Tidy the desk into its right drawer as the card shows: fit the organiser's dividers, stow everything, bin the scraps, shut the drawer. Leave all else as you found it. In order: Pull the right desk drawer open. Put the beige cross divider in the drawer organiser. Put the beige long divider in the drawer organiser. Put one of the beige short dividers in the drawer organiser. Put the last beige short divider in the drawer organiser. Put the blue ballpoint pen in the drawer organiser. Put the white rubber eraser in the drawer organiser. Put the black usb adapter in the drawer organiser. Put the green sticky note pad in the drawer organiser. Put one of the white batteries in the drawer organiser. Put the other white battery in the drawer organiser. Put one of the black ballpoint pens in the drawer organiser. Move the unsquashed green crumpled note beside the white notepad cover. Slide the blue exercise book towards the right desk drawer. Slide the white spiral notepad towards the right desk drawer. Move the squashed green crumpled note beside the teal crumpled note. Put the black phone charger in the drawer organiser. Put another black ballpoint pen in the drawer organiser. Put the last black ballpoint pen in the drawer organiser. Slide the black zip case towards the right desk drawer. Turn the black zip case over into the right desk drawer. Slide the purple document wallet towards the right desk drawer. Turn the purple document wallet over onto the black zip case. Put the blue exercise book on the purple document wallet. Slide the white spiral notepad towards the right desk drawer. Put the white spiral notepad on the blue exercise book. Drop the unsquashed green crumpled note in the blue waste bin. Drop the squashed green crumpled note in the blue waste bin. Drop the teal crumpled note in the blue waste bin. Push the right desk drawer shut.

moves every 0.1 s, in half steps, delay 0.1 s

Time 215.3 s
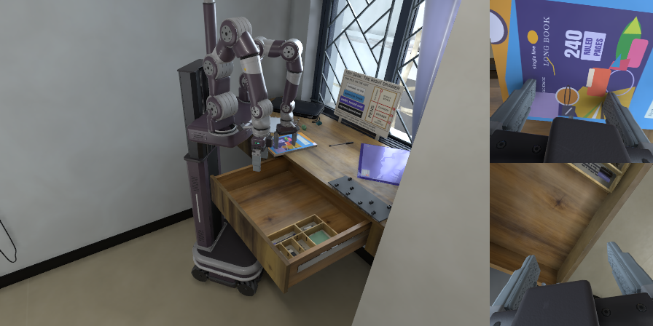C532 R517660502500600500467500406094e495540523 L557700607501600499595499532094e556573608

L448508494502494500500
L448508494500494500500
L450508495500494502500
L465508500
L483508502
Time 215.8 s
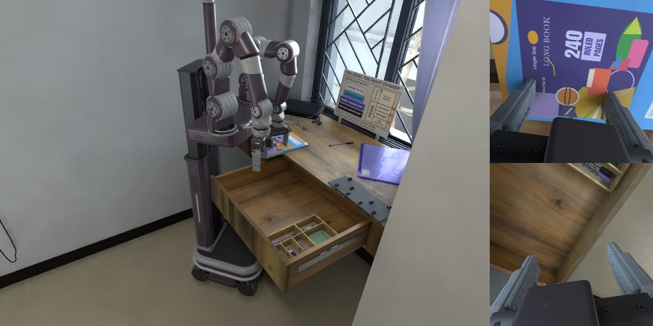C532 R517660502500600500467500406094e495540523 L545700605501600500593499537094e550573602

hold
hold
L508480512
L529454525
L563442539
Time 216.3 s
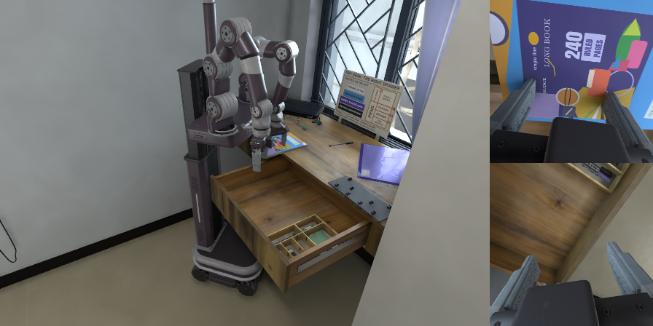C532 R517660502500600500467500406094e495540523 L545698606501600500593499538094e550572602

L586448556
Re500500502 L599454586500498500500e526460592
Re499500504 L599460613500498498500e529470599
L582464642502496498500
L563460664503494497500
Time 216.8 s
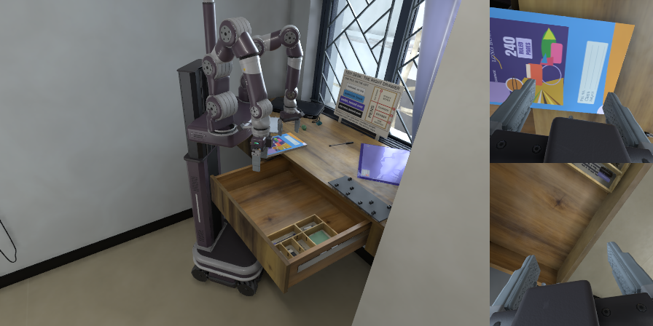C532 R517660502500600500467500406094e495540523 L566686624500600500592500538094e556559625

L526460680
L499456682506496499500
L469456680510494500500
L446454674510494502500
L422452661509494504500
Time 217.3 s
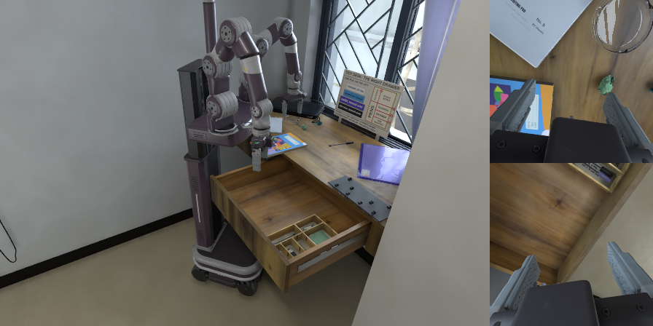C532 R517660502500600500467500406094e495541523 L572675669502600501591497542094e547554652

L402450650509494506500
L383448635508494508500
L372448621506494510500
L409466574
L463486528
